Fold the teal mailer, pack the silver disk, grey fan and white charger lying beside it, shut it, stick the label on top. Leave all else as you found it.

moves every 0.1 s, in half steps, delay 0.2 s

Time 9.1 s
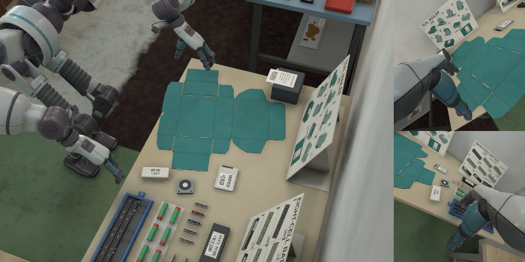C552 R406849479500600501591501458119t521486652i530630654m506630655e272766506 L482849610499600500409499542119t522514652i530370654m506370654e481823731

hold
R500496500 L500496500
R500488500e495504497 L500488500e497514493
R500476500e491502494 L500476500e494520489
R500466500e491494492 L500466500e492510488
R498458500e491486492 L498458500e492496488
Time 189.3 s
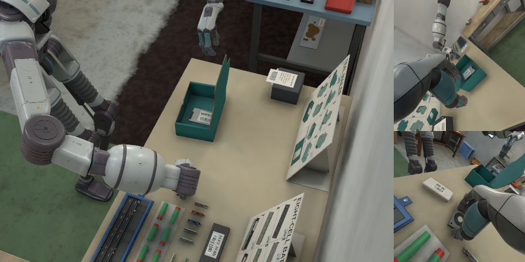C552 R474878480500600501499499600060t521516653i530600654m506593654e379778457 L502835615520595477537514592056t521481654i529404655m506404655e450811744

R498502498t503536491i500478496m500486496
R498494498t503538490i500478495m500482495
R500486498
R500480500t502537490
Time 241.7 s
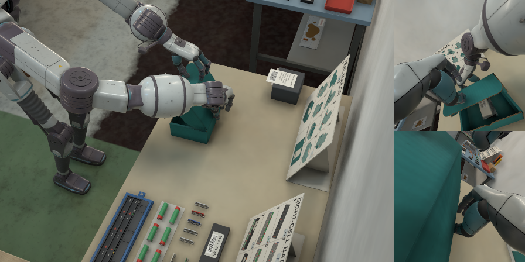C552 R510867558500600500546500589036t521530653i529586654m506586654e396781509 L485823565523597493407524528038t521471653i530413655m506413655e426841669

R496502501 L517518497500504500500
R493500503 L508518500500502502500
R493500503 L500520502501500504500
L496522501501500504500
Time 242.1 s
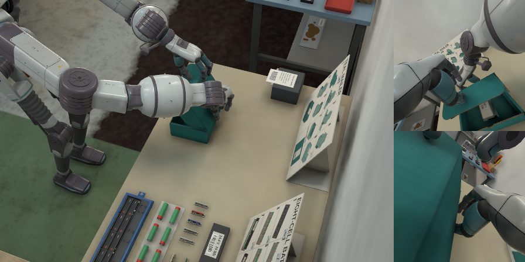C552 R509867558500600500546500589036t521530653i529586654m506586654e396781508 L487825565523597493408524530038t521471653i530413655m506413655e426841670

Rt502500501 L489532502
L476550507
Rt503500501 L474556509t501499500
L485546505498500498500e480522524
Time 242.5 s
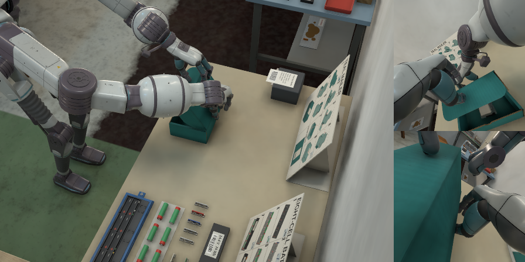C552 R508867558500600500546500589036t520530653i529586654m506586654e395781508 L486830565520598494407521530038t521472653i530413655m506413655e424843671

L493536503497500493500t501498499
R500502500t504501500i501501500 L498534502497500487500
L495534503494500480500t502497499
L491534502493500474500t502496500
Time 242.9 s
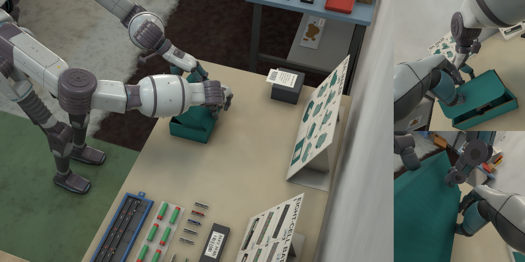C552 R508867558500600500546500589036t520529654i529586654m506586654e395781508 L482839566522597493407523530040t521473653i530413655m506413655e420848676

L489534504491500474500t502494500
Rt504500499 L489534504491500474500
L493528503494500480500t502493500
L498516502496500489500t501494500
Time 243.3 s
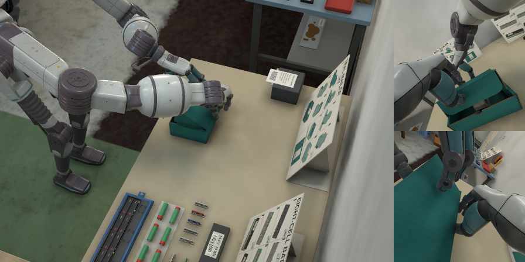C552 R508867558500600500546500589036t520530654i530586654m506586654e395781508 L480845567536592488412538529041t521475653i530413655m506413655e413854683

hold
hold
Rt502501500i500499500m500499500
Rt501505499i499496499m500498499 L500508500499500494500
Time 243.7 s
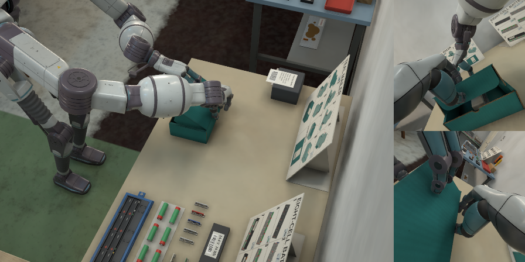C552 R508867558500600500546500589036t521530652i530586654m506586654e395781508 L479848567544588486416547527037t522470653i530413655m506413655e410857687

Rt501509499i499494499m500497499 L493518503495500485500e483510523
L487526503494500482500e475514531
Rt501505500 L487524505494500482500t500499499m500500499
Rt501500500i501500500m500500501 L487520505498500491500t500499500
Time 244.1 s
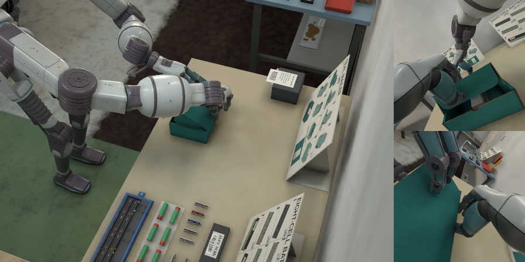C552 R508867558500600500546500589029t521534652i529583654m506584654e395781508 L478849567549586484418551527036t522469653i530412655m505413655e408858689

Rt501497501i501502501m500501501 L480520506501500504500i499502500
Rt501496501i500503501 L480520506504500511500t499499500m501503499
Rt500496501m500501500 L487526505
Rt500496501i500502500 L491528502500500500500i500504499m501504499
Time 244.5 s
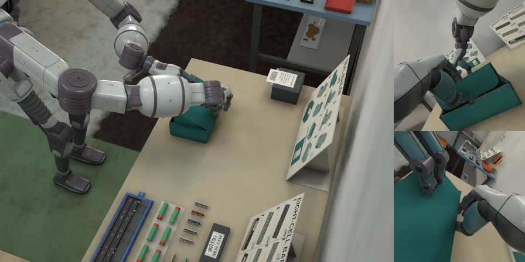C552 R508867558500600500546500589025t521537652i530581654m506584654e395781508 L475853569553583483421556526041t522471654i530410655m505410655e404860693

Rt500496501 L494530501498500498500m500504499
Rt500494500i500503500m500502500 L496534501498500498500i500503499e489506512
Rt501494500 L498540502499500496500t501505501m500504500
L502540500t501508502m500504500
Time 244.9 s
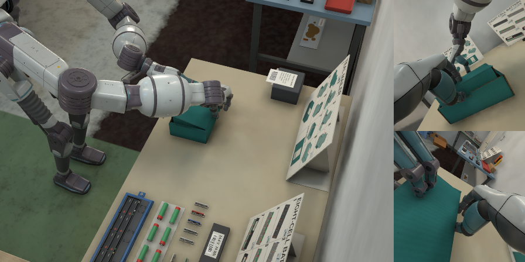C552 R508867558500600500546500589031t521533653i530584654m506585654e395781508 L472857569551584483420554526033t521466652i529413654m506411654e401861694

Rt502496501 L504526499t501504501i500500501m500504500
L502514500i500498501
Lm499501500
Rt502499500
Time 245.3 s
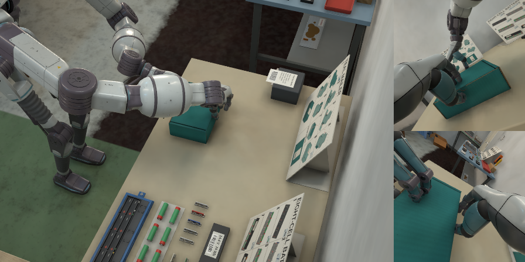C552 R508867558500600500546500589038t521528653i530586654m506586654e395781508 L472863570553583483421556526037t521472654i529415654m506415654e399863696

Rt502500500 Lm499501500
L502504500
R502478498500500498500t501504500i500497500m500497500 L502482509498500498500t500498500i500505500
R507438495502500492500t501508500i500494500m500493500 L501444523497500493500t500492499i500505499m500502500e514488519
R501412484501500488500t500511500i500491500m500491500 L512418537496500489500e524478534
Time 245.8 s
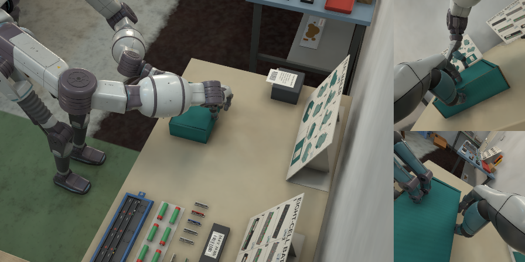C552 R508867558500600500546500589038t521528653i530587654m506586654e395781508 L472864569553583482421556526038t522473654i529413655m505414654e398863696

R482416468501500488500t500511500i500490500m500490500 L534422550497500487500t500491498i500503499m501502499e525472546
R460442447502502488500t500503499i500498499m500499499 L557448559497502487500t500494499i500503500m501502500e522472560
R445466431502502488500t501514496i500491497m500495498e422480422 L573474561495502487500i500503500m500502500e519472565
R437482423502500488500t500501500i500498500m500498500e416490423 L583492561495500487500t500502501i500499501e513472564
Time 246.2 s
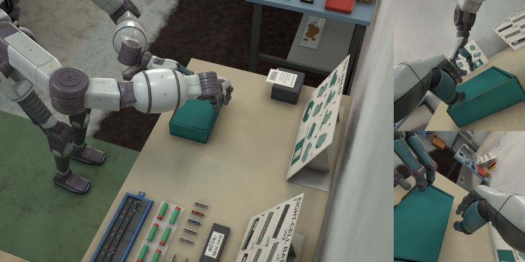C552 R508851555507600500546497589018t522539653i530577655m506577654e390773500 L475850577559578481426562525027t522465653i529418654m506416654e402859703

R433486422502500488500t499500501i500499501m500497501e411496430 L585496561495500487500t500494499i500504499m500503499e510472559
R433484422502500490500t499497502i500500502m500498501e409500436 L585496561495502487500t500503501i500499501m500501501e506472557
R432486424502500490500t501509497i500495498m500497499e410502442 L583500561497502487500m500500501e506474550
R449490442502500492500t500500501i500499500m500499500 L585498561495502487500e503478544
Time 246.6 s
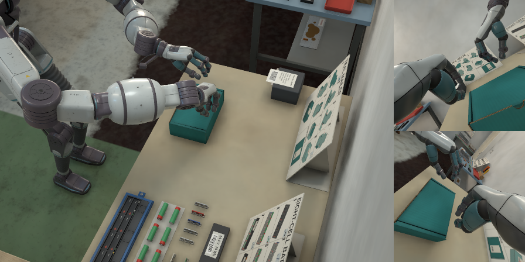C552 R496845539517599501546491588009t522544652i530573654m506574654e372770483 L493846590566572477432570523022t522462653i529420654m506419654e406853716

R474496470t500498501 L585498561495502487500e500480537
L588504560495500487500e500486527
L593512553495500487500e502494511
L594524536495502487500e501508488
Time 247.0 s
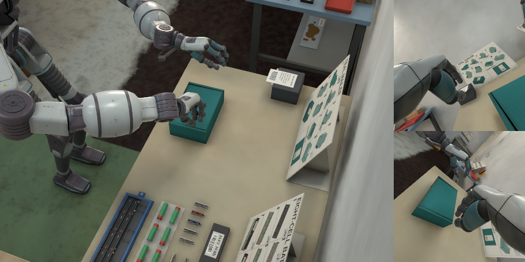C552 R485843527523597502546488588007t522545653i530572654m506572654e357770475 L511845602572565474439576522025t522465653i529419655m506419655e407847726

R500500500500500500500 L593534516495502485500e499522459
L587548496495500487500
L582560481497500487500
L562552478498500489500
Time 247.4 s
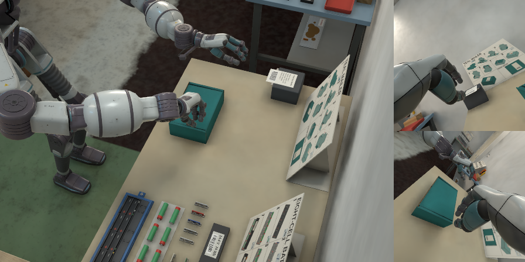C552 R485843528522597502546488588008t522544653i530572654m506572654e358770475 L532849611578556471447583519025t522465653i529419655m506419655e408848724

L528530485
hold
hold
L498498502498500500500
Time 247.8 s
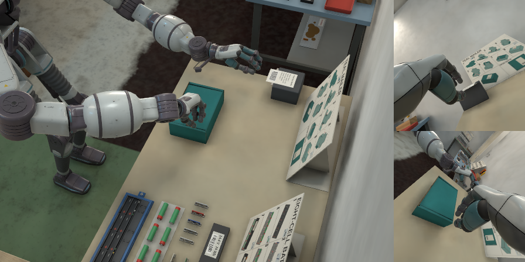C552 R485843527522598502546488588008t522544653i530572654m506572654e358770475 L545859607581550470453586518025t522465653i529419655m506419655e406855709

hold
R502502498
hold
hold
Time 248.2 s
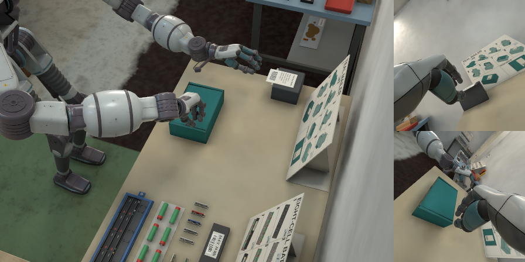C552 R485843527522597502546488588008t522544653i530572654m506572654e358770475 L544859607581550470453587517025t522465653i529419655m506419655e406855708

hold
hold
R500500502
hold
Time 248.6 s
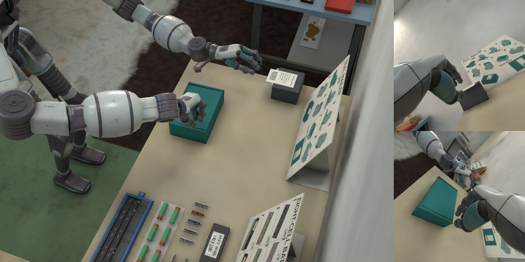C552 R485843527522597502546488588008t522544653i530572654m506572654e358770475 L544859607581550470453587517025t522465653i529419655m506419655e406855708

hold
hold
L515508495e511494488
L531516490e518494473
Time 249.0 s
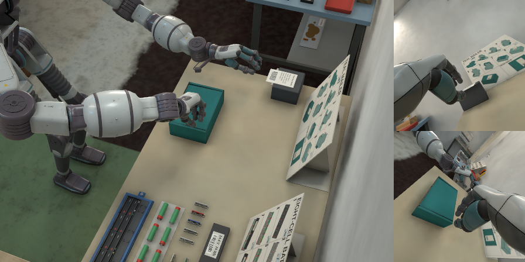C552 R485843528522597502546488588008t522544653i530572654m506572654e358770475 L544859607581550470453587517025t522465653i529419655m506419655e406855708

R500500498 L540516486
L540518486
L540510486
L540506486
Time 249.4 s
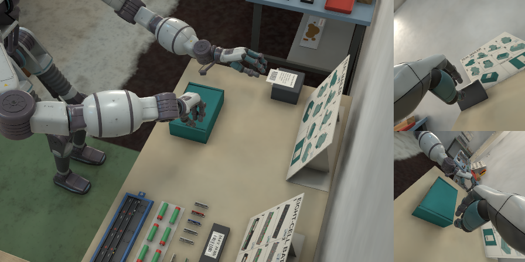C552 R485843527522598502546488588008t522544653i530572654m506572654e358770475 L551862605581550469453587517025t522465653i529419655m506419655e409855703

L540504486
L537502488
L522502490
hold
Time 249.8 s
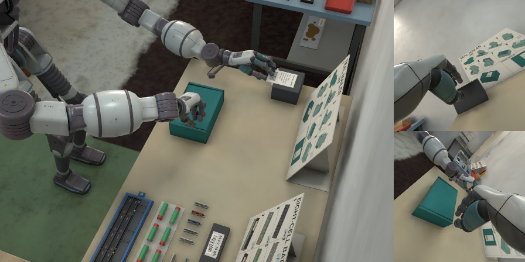C552 R485843527522597502546488588008t522544653i530572654m506572654e358770475 L560863602581550470453587517025t522465653i529419655m506419655e414852695

L500500502
hold
hold
hold
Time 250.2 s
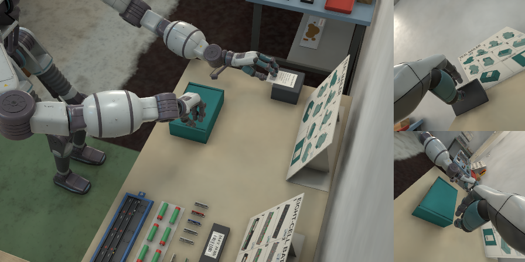C552 R485843527522597502546488588008t522544653i530572654m506572654e358770475 L561863601581550470453587517025t522465653i529419655m506419655e416851693

L500502500
L502504500
hold
L500500500
hold
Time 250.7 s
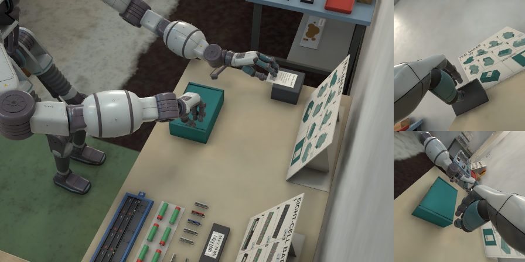C552 R485843527522597502546488588008t522544653i530572654m506572654e358770475 L561864601581550470453587517025t522465653i529419655m506419655e416851693

hold
Lt500496500i501505500m500504500
Lt500495500i501507500m500506500
Lt500495500i500507500m500506500
Lt500495500i500507500m500506500
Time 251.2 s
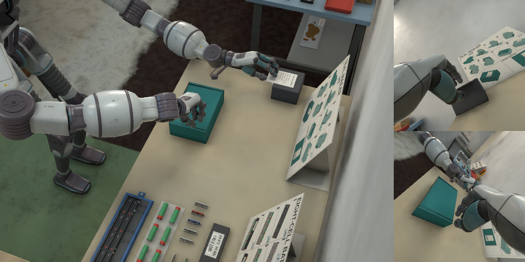C552 R485843527522597502546488588008t522544653i530572654m506572654e358770475 L561864601581550470453587517024t522464653i530420655m506420655e416851693

Lt500496500i500507500m500506500
Lt500495500i500508499m500506500
Lt499495500i500502499m500506500
Lt499495500m500506499
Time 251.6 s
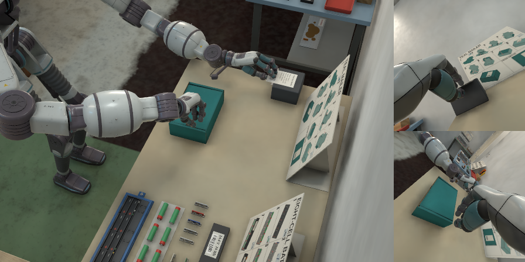C552 R485843527522597502546488588008t522544653i530572654m506572654e358770475 L561864601581550470453587517009t522458653i530429656m506428655e416851693

Lt500499500i500503499m500502499
Lt502487495i499512496m501506496
Lt503474489i499521492m501511494
Lt504466484i499526488m501514493
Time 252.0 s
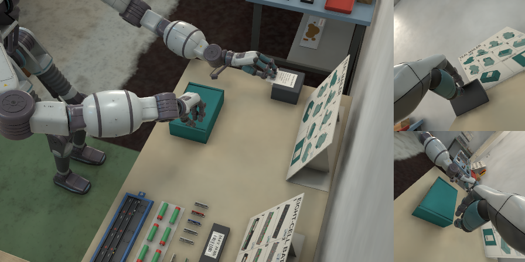C552 R485843527522597502546488588008t522544653i530572654m506572654e358770475 L561863601581550470453587517003t521455654i530431655m505431656e416851693

Li498526488
Lt504470486
Lm501513493
Lt504471486
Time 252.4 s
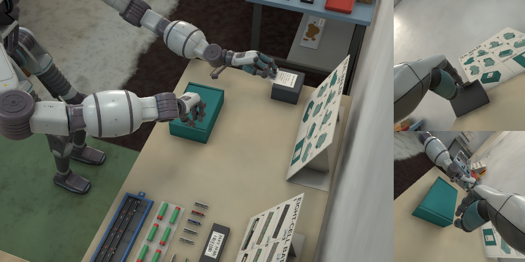C552 R485843527522597502546488588008t522544653i530572654m506572654e358770475 L562862601582549469454587517000t521449652i529433655m506432654e416851693

L494494501
L485466505e493504521
L476440509e494498538
L471428512e502488547
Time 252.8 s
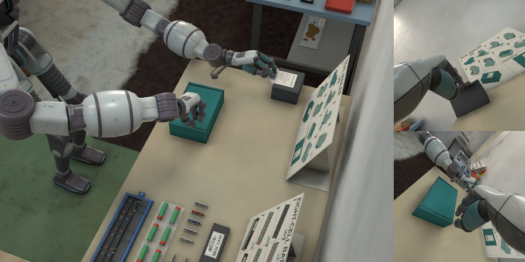C552 R485843527522597502546488588008t522544653i530572654m506572654e358770475 L562862601582549469454587517000t522449652i530434655m507433654e416851693

L469430510e507480553
L469436510e511478555
L471436510e511476553
L471438510e512472552
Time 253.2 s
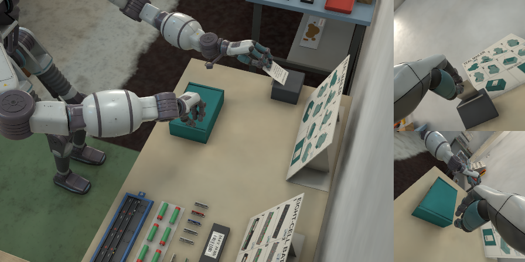C552 R485843527522597502546488588008t522544653i530572654m506572654e358770475 L555848604581550470453587517000t522449651i530435654m507433654e416849703

L453448498
L425470478
L404492461
L401494456500498500500e471526504
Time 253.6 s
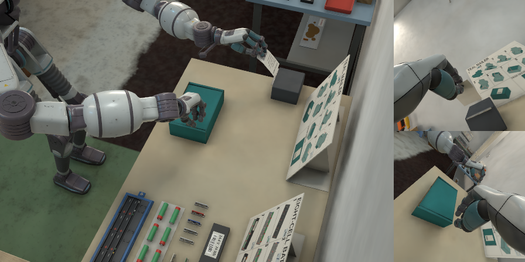C552 R485843527522597502546488588008t522544653i530572654m506572654e358770475 L548835605581550470453587517000t522449651i530435654m507433654e418844713

L401494454e472524498
L401494456e471526492
L401496454e468530485
L403498449500498500500e469532475
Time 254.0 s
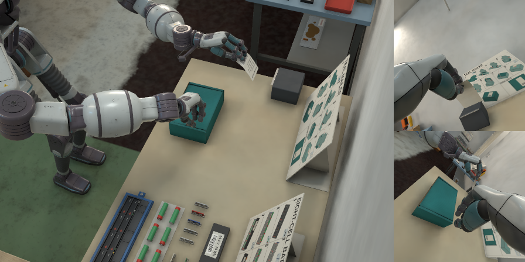C552 R485843527522597502546488588008t522544653i530572654m506572654e358770475 L527833596581550470453586517000t522449651i530435654m507433654e412849715

L406500443e471532463
L409502438e471534455
L415508431e468536446
L420508426500498498500e471534436
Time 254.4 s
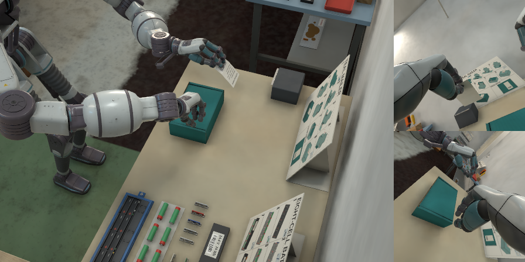C552 R485843527522597502546488588008t522544653i530572654m506572654e358770475 L506832586581550471453586517000t522449651i530435654m507433654e405855710

L422510424e469530432
L420514424e467530432
L439510440e475522446
L471504471e487510473
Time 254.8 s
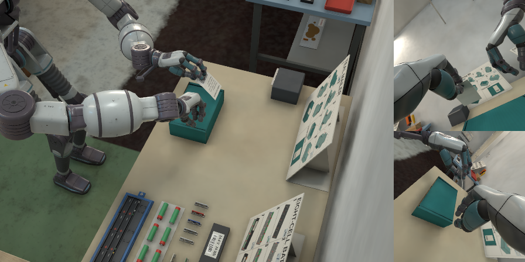C552 R485843527522597502546488588008t522544653i530572654m506572654e358770475 L488834571582550472453587516000t522449651i530435654m507433654e398863697

L495500493e497500493
Le502498500
L502502502500500502500
hold
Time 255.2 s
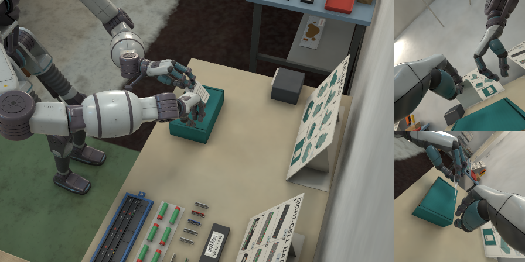C552 R485843527522597502546488588008t522544653i530572654m506572654e358770475 L480835563582550472453587516000t522449651i530435654m507433654e395866690

Lt504473487i498524488m500512494
hold
R501502506 L502504500
R502512529499496506500 L506522499
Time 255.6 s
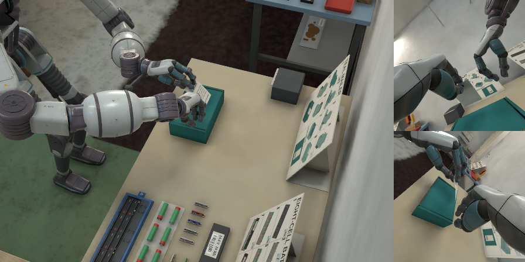C552 R485843527522597502546488588008t522544653i530572654m506572654e358770475 L480835563582550472452587516000t522449651i530435654m506433654e395866690

R505524554498490512500 L509540498
R509528565497488516500 L507550497e489506506
R510526568497490516500 L502548500e490504508
R514522566497490516500 L491546504
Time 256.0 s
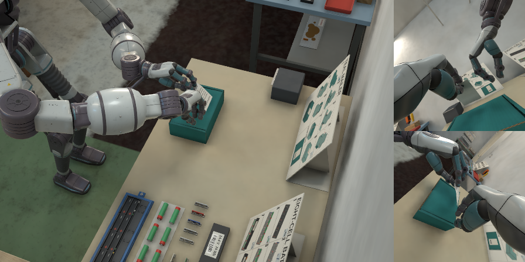C552 R485845533518598502543490590008t522544653i530572654m506572654e362771477 L481840563582550472452586516000t522449651i530435654m506434654e393866690

R518520569497488514500e566500547 L478542508
R522518568499488514500e566500553 L476542507
R523516564497490514500 L478540508
R516524540498494510500 L489526504
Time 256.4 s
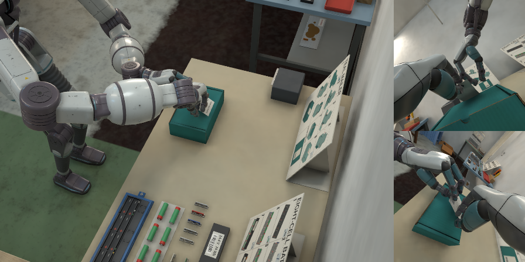C552 R488851548507600501536497593008t522544653i530572654m506572654e375771486 L479850563582550472452587516000t522449651i530435654m506434654e390868692

R505532513 L496512501
R498532498
R498528498 L498498498
R498520500
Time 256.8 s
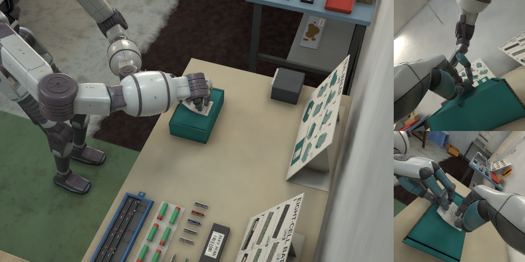C552 R491856557499600500531500595008t522544653i530573654m506572654e384774494 L476855565582550472453587516000t522449651i530435654m506434654e386869694

hold
hold
hold
Ri501502501
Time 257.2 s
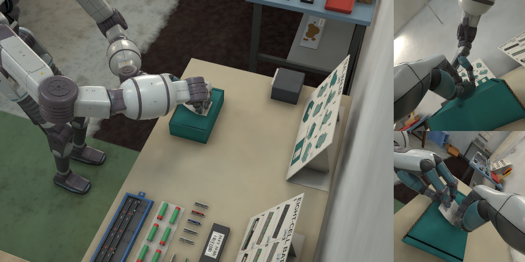C552 R491859557500600500532500595007t522544653i529571654m506572654e384776494 L476855564582550472452587516000t522449651i530435654m506434654e387869694

Ri501503501
Lt504473488i498525487
Ri500503502 L502498500
hold
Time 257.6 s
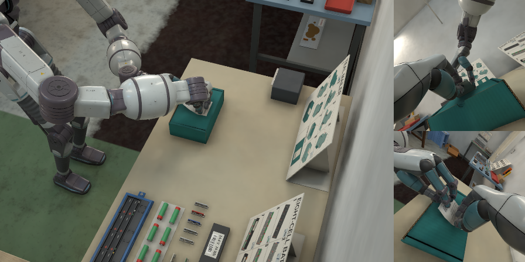C552 R491859556500600500532500595007t522544653i530571654m506572654e384776494 L476855564582550472452586516000t522449651i530435654m506434654e386869694

Ri500504502
hold
hold
Ri501505501 Lt502486494i499513494m500506497
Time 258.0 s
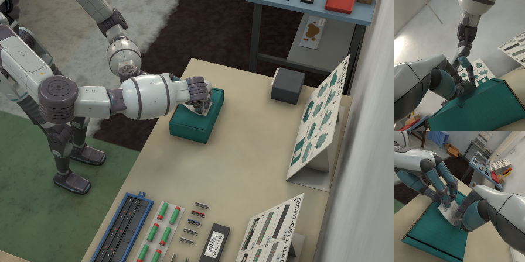C552 R491859556500600500532500595007t522544653i530570655m506572654e384776494 L476855564582550472452586516000t522449651i531435654m506434654e387869694

Lt500499500i500501500m500501500
Ri501506501 Lt500501500i500499500m500499500
hold
Lt500500499i500499500m500499500
